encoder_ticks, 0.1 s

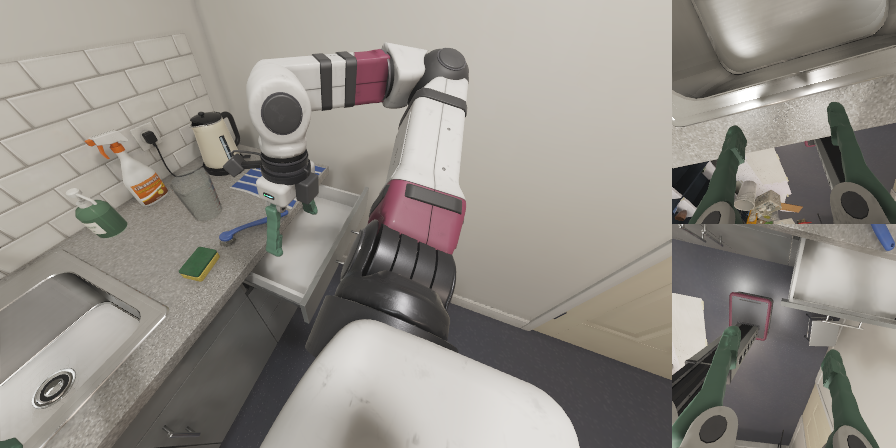R joints 17 110 129 -65 87 -135, 263 -296 1189, 5 2 -100, -6 -100 -2, 100. L joints 52 6 62 11 -111 13, 562 212 978, 0 0 -100, 0 -100 0, 100. Torso joints 844. Camera 82 -73 1493, 27 -63 -73, -92 -40 0
2237,3304,3521,1307,3033,513,100,2641,2118,2749,2173,782,2194,100,844

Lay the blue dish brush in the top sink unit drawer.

2244,3257,3445,1243,3021,571,100,2642,2118,2748,2173,783,2194,100,844
